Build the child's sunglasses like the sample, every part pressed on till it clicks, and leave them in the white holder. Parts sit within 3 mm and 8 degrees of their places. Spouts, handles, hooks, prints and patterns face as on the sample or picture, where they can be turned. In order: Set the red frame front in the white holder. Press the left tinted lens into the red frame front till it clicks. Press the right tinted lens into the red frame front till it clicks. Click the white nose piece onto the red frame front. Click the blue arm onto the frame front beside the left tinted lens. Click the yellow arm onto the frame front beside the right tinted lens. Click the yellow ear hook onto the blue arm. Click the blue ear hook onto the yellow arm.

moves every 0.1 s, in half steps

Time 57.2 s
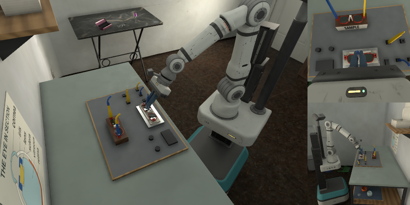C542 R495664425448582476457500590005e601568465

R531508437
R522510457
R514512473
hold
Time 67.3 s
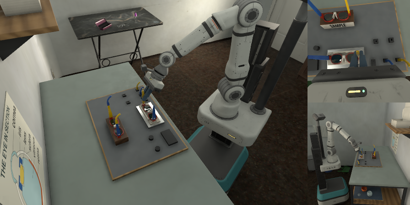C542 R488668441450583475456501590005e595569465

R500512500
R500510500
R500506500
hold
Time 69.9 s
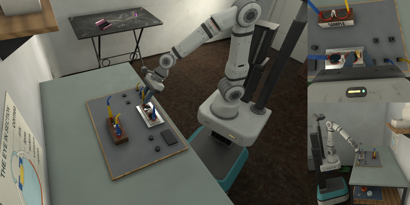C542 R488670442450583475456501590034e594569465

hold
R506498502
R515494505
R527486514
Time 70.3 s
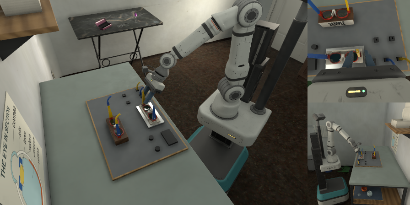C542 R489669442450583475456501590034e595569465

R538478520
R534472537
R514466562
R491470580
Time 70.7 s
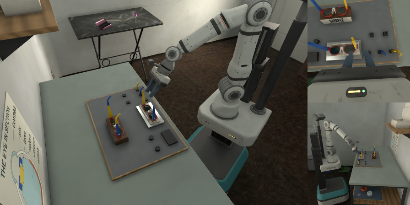C542 R495664450450583475456501590034e605568466

R471476587501500498500
R459486592
R450496593503502499500
R451510585
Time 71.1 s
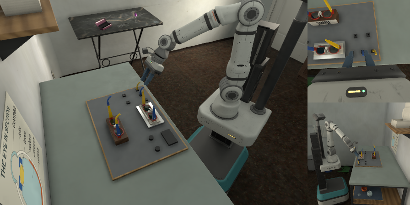C542 R487660469451583475456501590034e597568468

R453530573
R466546554
R482556528
R495552507
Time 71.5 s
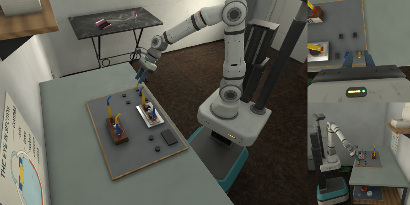C542 R479669481451583475457501590034e584570472

R500542500
R502526501
hold
hold
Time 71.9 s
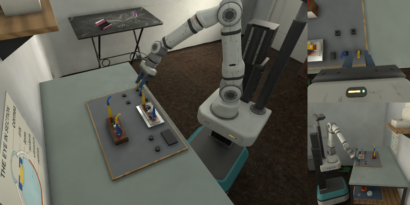C542 R479675481450583476457501590034e581571473

hold
R493510495500502500500
R487520493
R486522493
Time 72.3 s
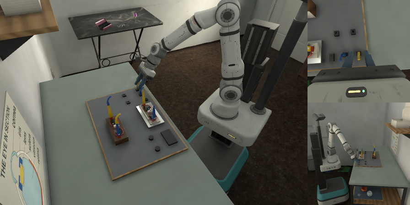C542 R478678480450583476458501591034e579572473

R489516494
R493510495
R497506497
R498502499
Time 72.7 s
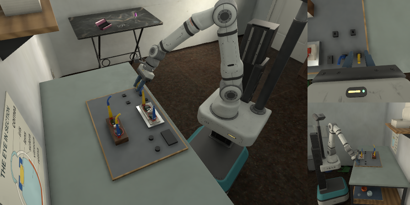C542 R476679479450583476458501591034e576573474

hold
R500500500500500500466
hold
R500500500
hold
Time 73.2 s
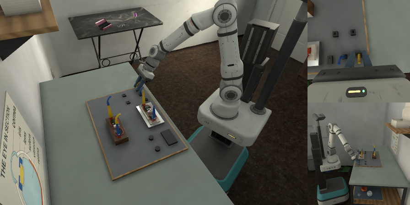C542 R476680479450583476458501591018e576573474

hold
hold
hold
hold
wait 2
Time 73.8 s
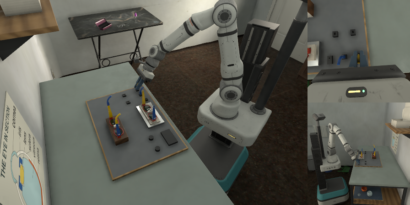C542 R476680479450583476458500591007e576573474

R500488500
R500474500
R503454499
R505442493
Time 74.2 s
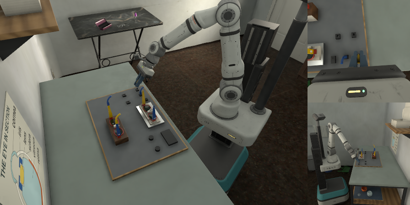C542 R476673479450583476458500591007e579572473

R516438472
R527438448
R539444427
R544454418
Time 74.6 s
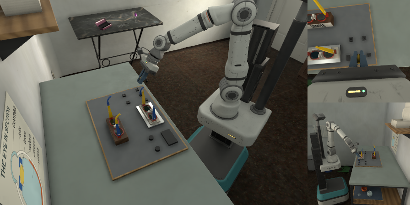C542 R483660467450583477458500591007e592569468

R544462412
R545466410497498501500
R543468407
R541472406498498499500
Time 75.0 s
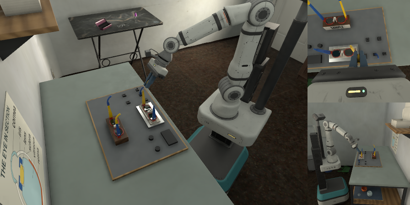C542 R493653448449583476457500591007e607568466

R540476404
R538480403
R532482403
R524486407498498499500
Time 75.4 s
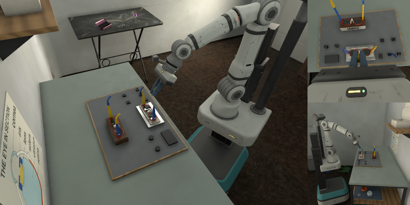C542 R500649428450583476457500590007e613568468

R514494418
R502500433
R491506454
R486508474
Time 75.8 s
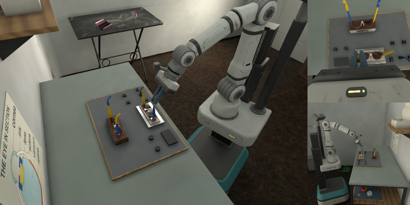C542 R501650415450583475457501590007e609568468

R491504490
R495500496
hold
R500500500
hold
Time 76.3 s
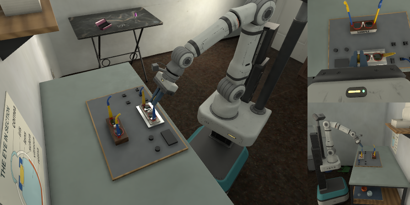C542 R500650415450583475457501590007e607568467

R500500500502500501500
R501502498
R501506498
R500508500
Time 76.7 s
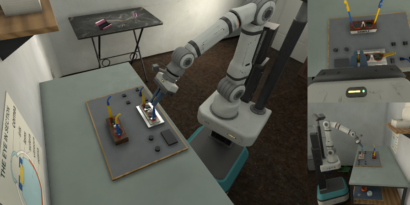C542 R500650414450583476456500590007e607568467

R500512500
R500516500
R500514500
R500510500
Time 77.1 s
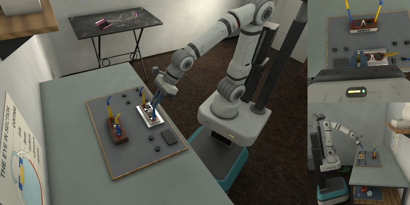C542 R500653414450583476457500590007e606568467

R500506500
hold
hold
R498510499
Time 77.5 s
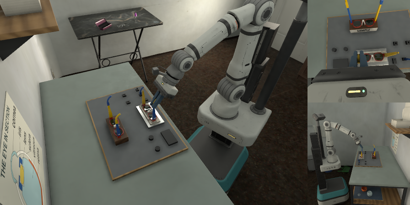C542 R500654414450583476457500590007e606568466

R496520499
R496526499
R494532498
hold
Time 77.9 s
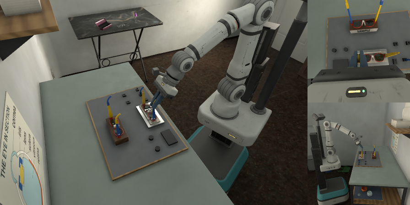C542 R500654414449582475457500590007e605568466

hold
R497522501
R499512502
R499506502
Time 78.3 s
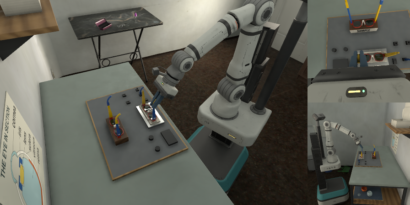C542 R500654414449583476457500590007e606568466

R500502500
R500500500
hold
hold
R500500500500502500527
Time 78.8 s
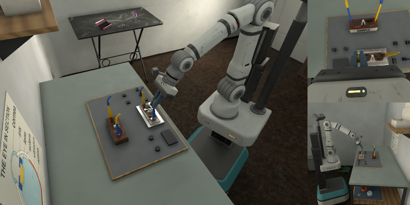C542 R500654414450583476457500590007e606568466

hold
hold
hold
hold
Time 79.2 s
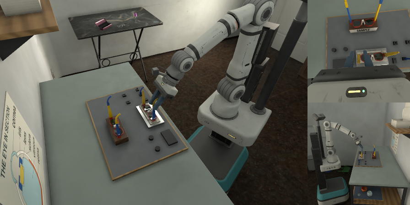C542 R500654414450583476457500590032e606568466

hold
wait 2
R506498502
R514492507
R527486514
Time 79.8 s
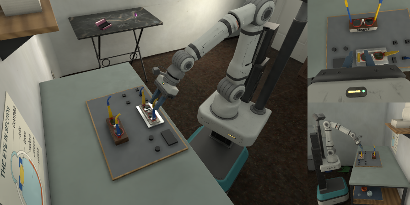C542 R501653415450583476457500590034e607568467

R540480518
R546480533
R544484556
R523494578501500498500
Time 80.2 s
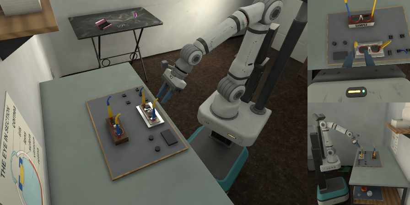C542 R510650422450583476457500590034e619569472

R495502592
R471510596
R457516593
R449520590503500499500
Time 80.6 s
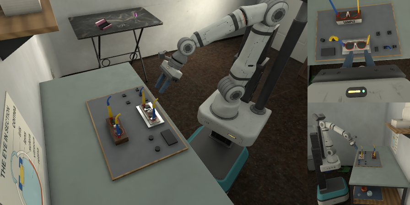C542 R506651442450583476457501590034e621569468

R444524588
R440528585
R440532581
R442542573
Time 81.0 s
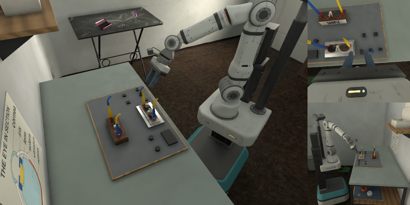C542 R493657459451584476457501590034e606568466

R448552564503502499500
R460560547
R479562524
R495554507
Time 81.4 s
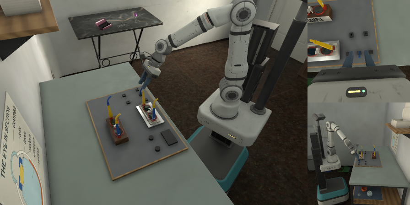C542 R485669469451584477457500590034e591569469

R500540500
R500524500
R500512500
hold
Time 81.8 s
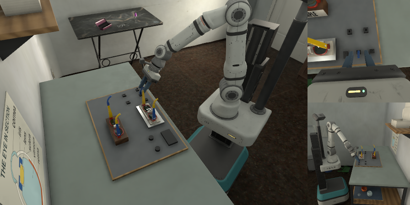C542 R485675469451584477457500591034e587570469

hold
hold
R493508495497500501500
R487520493
R486522493
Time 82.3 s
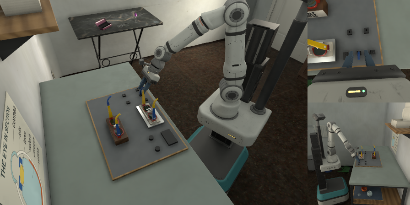C542 R483677469451584476457501590034e585570470

R489518494
R495510496
R496506499
hold
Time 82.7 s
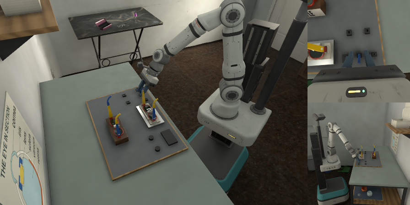C542 R482679468451584476457501591034e582571470

hold
R500500500500500500466
hold
hold
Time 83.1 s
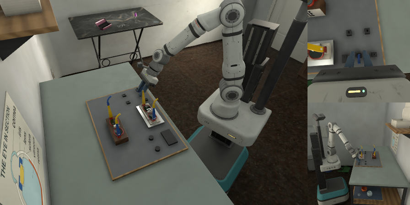C542 R482680468451584476457501591020e581571470

hold
hold
hold
hold
hold
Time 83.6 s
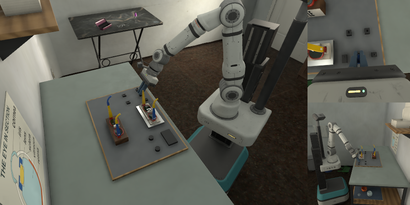C542 R482680468451584476457501591007e581571470

R500490500
R500478500
R501462496
R503452491
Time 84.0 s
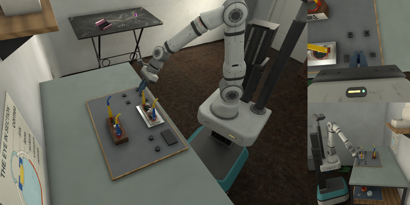C542 R482674467451584476458501591007e584570469

R504440476
R506434460
R509430444
R512430436497498501500
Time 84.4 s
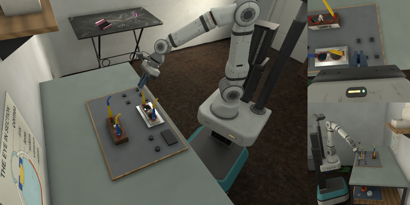C542 R483660458451584477458500591007e594569467

R513438433
R511448434
R510460440
R509472450500500500500
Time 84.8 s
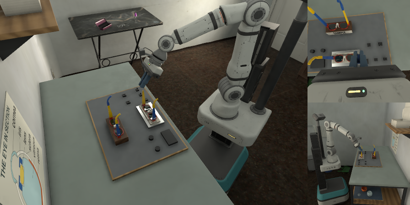C542 R486650445451584476457501590007e602568466

R506488466
R503502480
R501506492
hold
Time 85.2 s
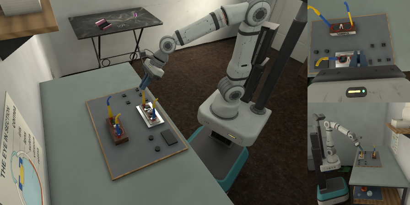C542 R487650441451583476457501590007e603568466

R500500500
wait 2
R500502500
R499504502500502500500
R499506502
R500508500
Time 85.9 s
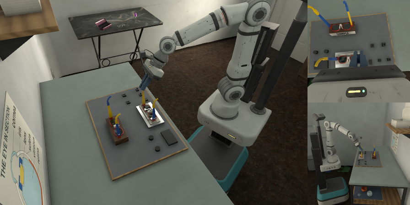C542 R487650441450583476458501591007e602568466

R500512500
R500516500
R500514500
R500510500
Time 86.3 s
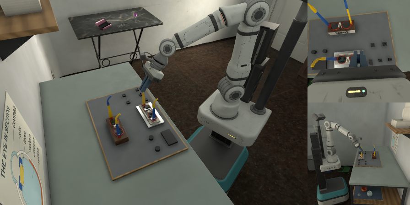C542 R487653441450584476458501591007e601568466

hold
R500502500
hold
hold
R498510499
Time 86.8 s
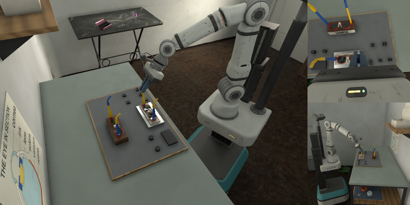C542 R487654441450583476458501591007e601568465

R496520499
R496528499
R495532496
hold
hold
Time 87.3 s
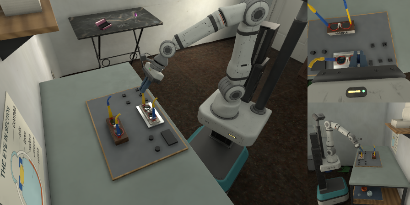C542 R486654441449583476458501591007e600568465

R499522497
R501512498
R501506498
R501502498
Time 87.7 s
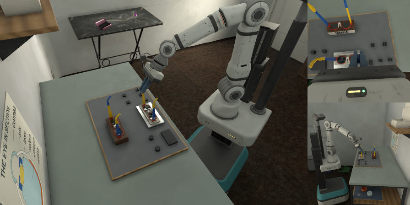C542 R487654441450583476458501591007e601568465

R500500500
hold
hold
R500500500500500500527
hold
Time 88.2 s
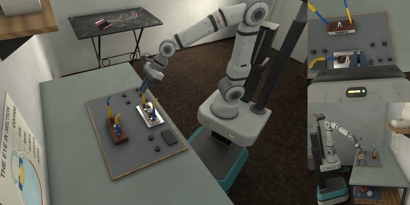C542 R487654441450584476458501591007e601568465

hold
hold
hold
hold
